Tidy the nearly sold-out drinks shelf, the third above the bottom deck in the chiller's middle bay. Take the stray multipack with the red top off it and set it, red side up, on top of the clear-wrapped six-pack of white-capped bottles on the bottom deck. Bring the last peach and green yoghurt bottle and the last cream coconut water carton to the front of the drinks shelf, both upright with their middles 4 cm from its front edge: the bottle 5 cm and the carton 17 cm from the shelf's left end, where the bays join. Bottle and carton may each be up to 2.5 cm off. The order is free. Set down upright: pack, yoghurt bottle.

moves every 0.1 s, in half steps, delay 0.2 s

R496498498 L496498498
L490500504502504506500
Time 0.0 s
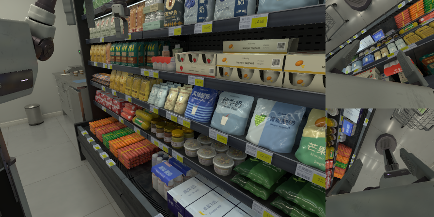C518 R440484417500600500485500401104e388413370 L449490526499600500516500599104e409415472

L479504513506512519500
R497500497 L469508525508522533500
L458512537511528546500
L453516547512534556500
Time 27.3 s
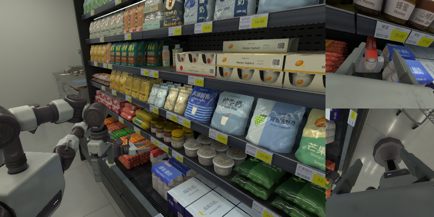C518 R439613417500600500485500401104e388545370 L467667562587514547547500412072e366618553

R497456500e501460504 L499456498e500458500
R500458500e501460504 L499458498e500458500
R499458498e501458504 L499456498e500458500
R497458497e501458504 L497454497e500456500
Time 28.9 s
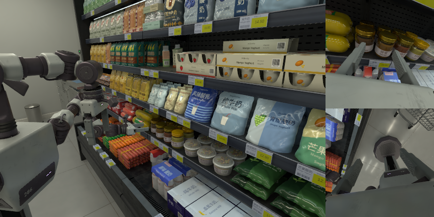C518 R440576417500600500485500401104e387509371 L467630562587514547547500412072e365581553

R497454497e501458504 L497454497e500456500
R499458498e501458504 L497456497e503458500
R497456500e501458504 L499454498e500456500
R497456497e503458503 L499456498e500456500
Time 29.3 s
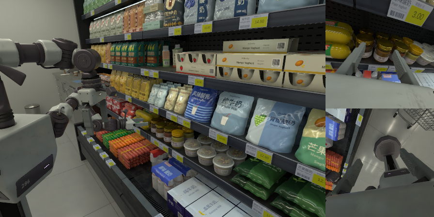C518 R439566417500600500485500401104e387497371 L467620562587514547547500412072e365570553

R497456497e501458504 L499454498e500456500
R497458497e503458503 L497456497e503456500
R497456500e502460506 L497456497e503458500
R497454500e502458506 L499454498e500456500
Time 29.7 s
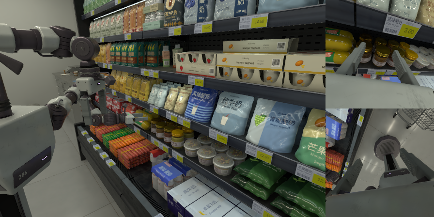C518 R439557417500600500485500401104e387488371 L467611562587514547547500412072e365561553

R496454498e501458504 L499454498e500456500
R497458497e503460503 L496456498e500458500
R497460497e503460503 L497458497e500458500
R499458498e501458504 L499454498e500458500
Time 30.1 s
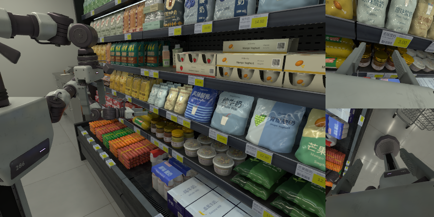C518 R439548417500600500485500401104e387479371 L467602562587514547547500412072e365552553

R497456497e501458504 L499456498e503458500
R496454498e501458504 L496456498e500456500
R496456498e503458503 L497456497e500456500
R497458497e504458505 L497454497e503456500
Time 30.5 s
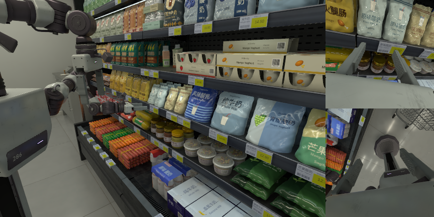C518 R440540417500600500485500401104e387473371 L467594562587514547547500412072e365545553

R497458497e504458505 L497456497e503456500
R499460498e504458502 L497460497e503460500
R496466498e507460499 L499466498e508464501
R496472498e507468499 L499470498e508470501
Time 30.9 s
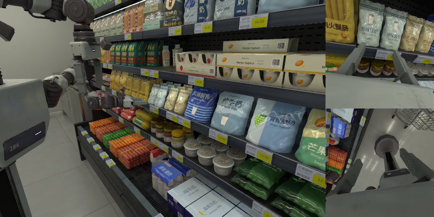C518 R440532417500600500485500401104e387463371 L467585562587514547547501412072e365536553

R497478497e503480503 L497478497e503478500
R499486498e501490504 L497484497e500486500
hold
hold
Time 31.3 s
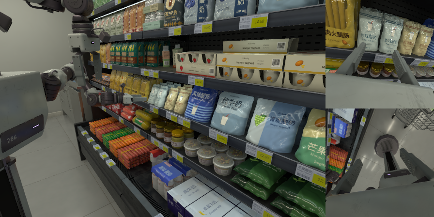C518 R439526417499600500485500401104e388456370 L467580561587514547547500412072e366529554

R497498497
hold
hold
L499474490500510500500
L500450479500522500500
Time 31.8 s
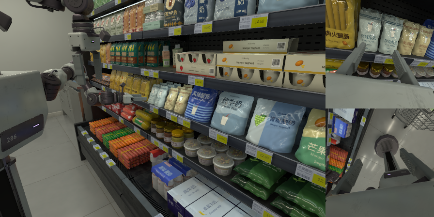C518 R440526417499600500485500401104e388456370 L467580562587514547547500412072e366529554

L498430470500530500500
L500420463500536500500
L501414462500538500500
L504408462498538501500
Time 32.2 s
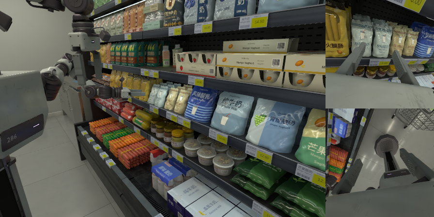C518 R439526417499600500485500401104e388456370 L468570557594513532533500406072e358521552

L508398469500526500500
L513392475
L519392486500492497500
L526396499500476497500
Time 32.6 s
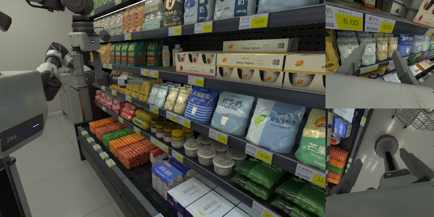C518 R440526417499600500485500401104e388456370 L470547550598513512512500401072e347502543

L537406512502466496500
L550420520502464496500
L570444534500468497500
L586468544500474497500
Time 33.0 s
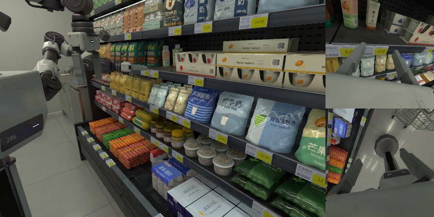C518 R439526417500600500485500401104e388456370 L477530552595512529529500404072e351492539

L593486551500480497500
L593494554499482498500e610510504
L587498551500484500500e606514500
L582496545500484500500
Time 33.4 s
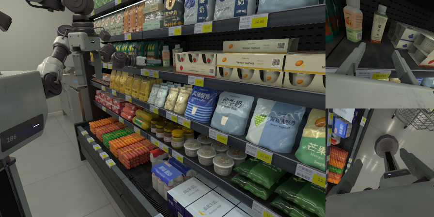C518 R440526417500600500485500401104e388456370 L496525561588511546546500411072e372485537

L563496535500488500500
L542496524502492499500
L518498511
hold
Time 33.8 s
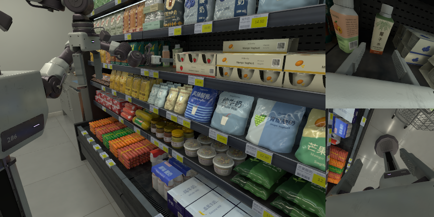C518 R440526417500600500485500401104e388456370 L512525571583511555555500416072e391488536

L494496500500500500500
hold
hold
L514498507
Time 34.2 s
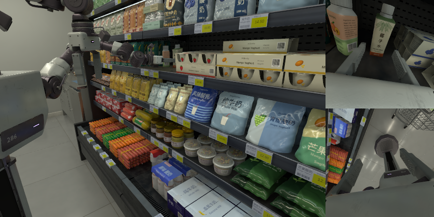C518 R439526417500600500485500401104e388456370 L513525572583510555556500417072e394489536

L529498517
L537498526
L537498526
L537496526
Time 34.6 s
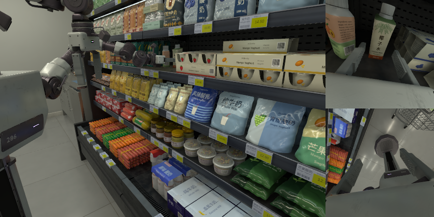C518 R440526417500600500485500401104e388456370 L519525575583511555556500417072e399491535

L534494523
L527494519
L520496514500500500473
L511496506
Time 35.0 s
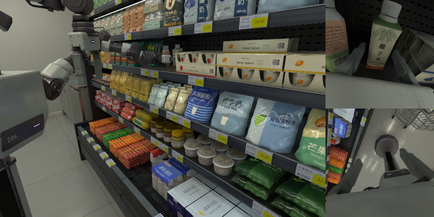C518 R440526417500600500485500401104e388456370 L526525580582511555556500417072e405493534

L504496502
hold
hold
hold
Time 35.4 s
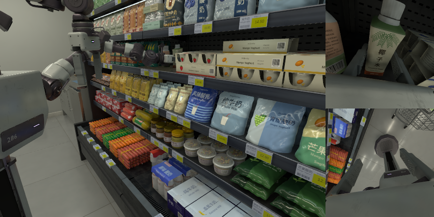C518 R440526417500600500485500401104e388456370 L529525582582511556556500417054e409494533

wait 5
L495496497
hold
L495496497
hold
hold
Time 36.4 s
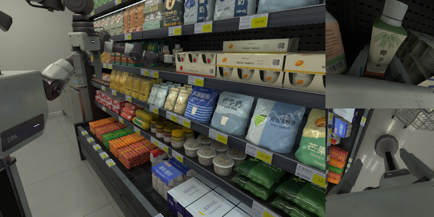C518 R440526417499600500485500401104e388456370 L529525582582511555556500417049e409494533

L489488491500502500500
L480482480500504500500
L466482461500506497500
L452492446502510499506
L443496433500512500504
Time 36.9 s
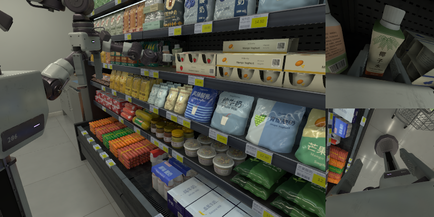C518 R440526417499600500485500401104e388456370 L525523578584511553554500416051e404492534

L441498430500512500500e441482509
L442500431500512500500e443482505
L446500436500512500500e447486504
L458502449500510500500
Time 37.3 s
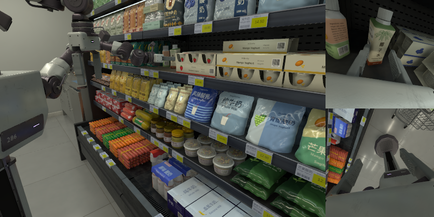C518 R439526417499600500485500401104e388456370 L515523566588510547547500412051e393489536

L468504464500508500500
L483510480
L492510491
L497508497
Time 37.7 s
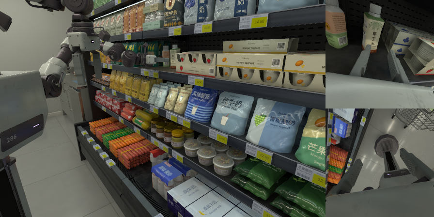C518 R439526417499600500485500401104e388456370 L507524557591510541541500409045e383487537

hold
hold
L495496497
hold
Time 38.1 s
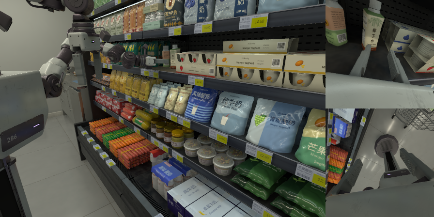C518 R440526417499600500485500401104e388456370 L507525557591510541541500409045e384488538

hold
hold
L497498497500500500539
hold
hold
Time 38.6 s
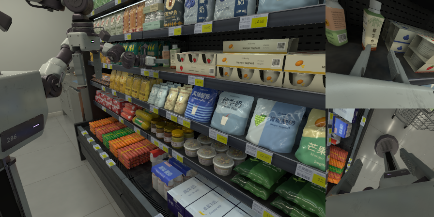C518 R440526417500600500485500401104e388456370 L507525557591510541541500409045e383488538

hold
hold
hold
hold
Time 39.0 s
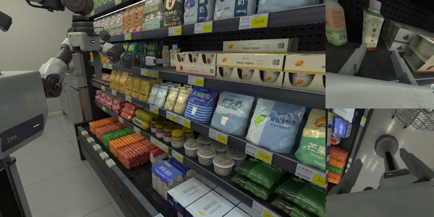C518 R440526417499600500485500401104e388456370 L507525556591510541541500409071e383488538

hold
L501496507500494500500
L510496523500484500500
L520498538500476500500
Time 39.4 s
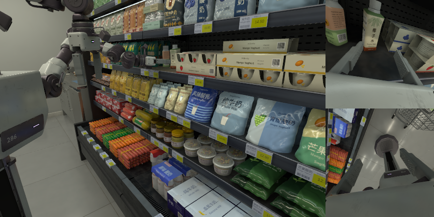C518 R440526417500600500485500401104e388456370 L507525557591510541542500409084e383488538

L527498546501474502500
L531498545501478502500
L533496538500486500500
L533496532
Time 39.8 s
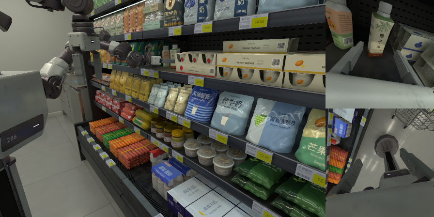C518 R440526417500600500485500401104e388456370 L513525566582511557557500418084e396487534

L535496531
L534496526
L528496520
L519496513502500499462
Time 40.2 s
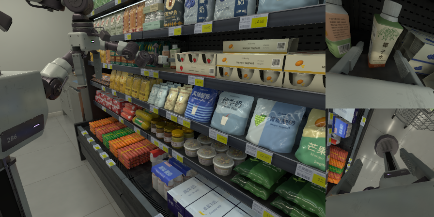C518 R439526417500600500485500401104e388456370 L520525573580511559559500419084e402489533

L508496503
L500496500500500500500
hold
L496496498
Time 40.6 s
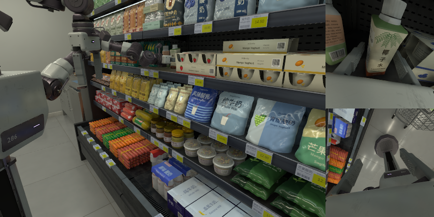C518 R440526417499600500485500401104e388456370 L525525575580510559559500419072e406491532

hold
hold
hold
L497498497500500500493
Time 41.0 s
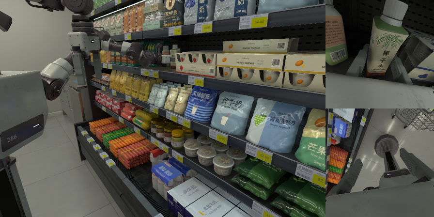C518 R440526417500600500485500401104e388456370 L524525576580511559559500419052e406491532

L497498497500500500504
hold
hold
L491490489500502500500
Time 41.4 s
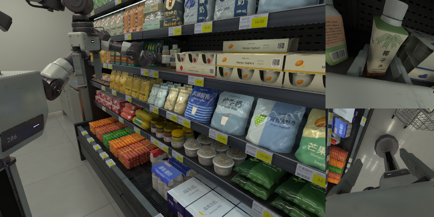C518 R440526417500600500485500401104e388456370 L524525576580511559559500420051e406491532

L482484479500506500500
L464482462502512499500
L447486446502516499500e439486516
L436492436502518499500e431486515
L438494435500518500500
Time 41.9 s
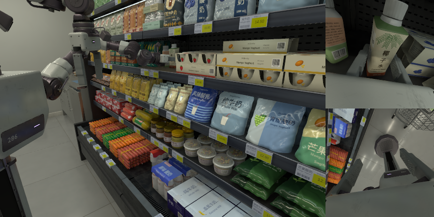C518 R440526417499600500485500401104e388456370 L521524572583511555556500417051e401490533

L451498447500516500500
L467500462500512500500
L483506478
L491510489
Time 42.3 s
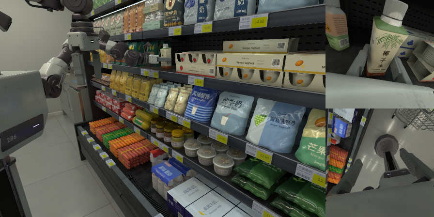C518 R439526417500600500485500401104e388456370 L509523558589511544544500410051e385487537

L496508495
hold
hold
L496500498
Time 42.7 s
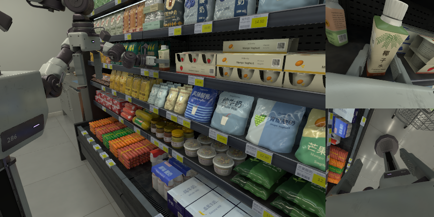C518 R440526417499600500485500401104e388456370 L507525557590511542543500410051e384488537

hold
hold
L496500498500500500519
hold
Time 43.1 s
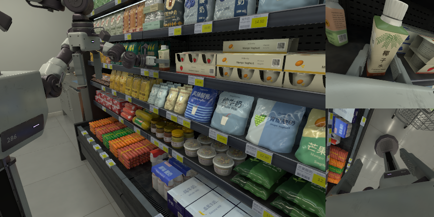C518 R440526417499600500485500401104e388456370 L507525557590511542543500410051e384488537

L497500497
hold
hold
hold
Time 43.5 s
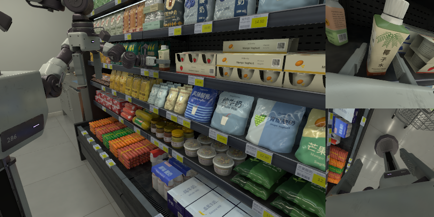C518 R440526417499600500485500401104e388456370 L507525557590511542543500410070e384488537

L482496492
L459496480
L433494469
L415494461e438476488
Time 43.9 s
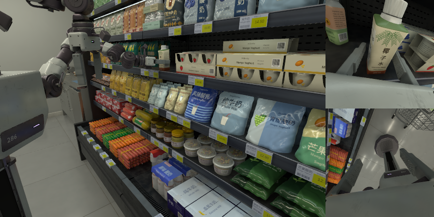C518 R440526417499600500485500401104e388456370 L505526556590511542542500409070e383488537

L408494477e425484491
L411498517e416504502
L427502559500500500503e417524512
L446504590
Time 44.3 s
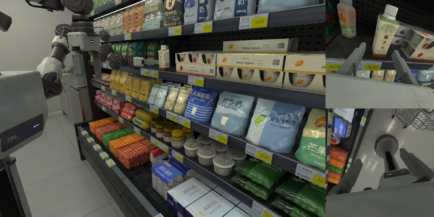C518 R439526417499600500485500401104e388456370 L488525551590510542542500409070e370484536

L479502604500498500500
L520500602
L551500591
L561500582
